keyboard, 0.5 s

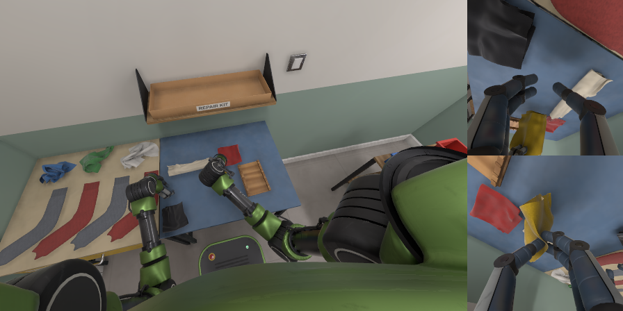R -91 759 390, -20 94 27, -47 15 -87, 0, tips 0 -8 145, 12 2 146, -12 3 147. L -323 799 298, 21 97 13, -55 0 84, 24, tips 0 21 146, 12 -20 146, -12 -20 146. Base. Camera 1690, 0 85 53, 100 0 0

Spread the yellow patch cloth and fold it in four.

R> d1 w9 i7 q14 l8
